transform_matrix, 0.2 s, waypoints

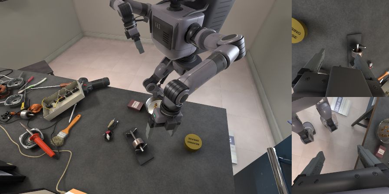R 343 75 186, -22 28 -93, 28 93 22, 94. L 508 560 91, 23 2 -97, 95 -23 22, 88. Camera 690 795 610, -32 -61 -72, -88 48 -2
right matrix: -0.934 0.283 -0.218 0.343 0.217 0.935 0.281 0.075 0.284 0.215 -0.934 0.186; gripper: 0.094
left matrix: 0.224 0.946 0.233 0.508 0.972 -0.235 0.019 0.560 0.073 0.222 -0.972 0.091; gripper: 0.088

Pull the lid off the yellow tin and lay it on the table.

right matrix: -0.878 0.393 -0.273 0.345 0.273 0.880 0.389 0.094 0.393 0.267 -0.880 0.180
left matrix: 0.370 0.915 0.162 0.471 0.927 -0.375 -0.003 0.582 0.058 0.151 -0.987 0.089
